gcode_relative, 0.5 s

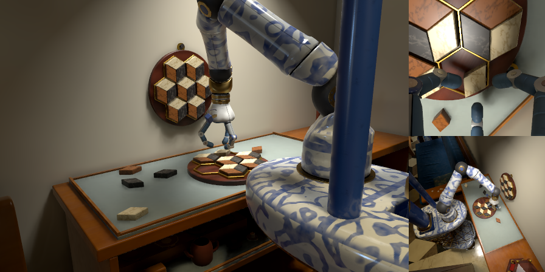R 509 -37 54, 1 0 -100, 100 -3 1, 47, tips 0 -31 133, 28 16 133, -27 16 133. Base. Camera -343 622 374, 79 -55 -25, -58 -82 -3

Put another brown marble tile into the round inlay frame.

G91 G1 X23.9 Y94.1 Z11.8 A0.1 B0.4 C-1.0 S47.3
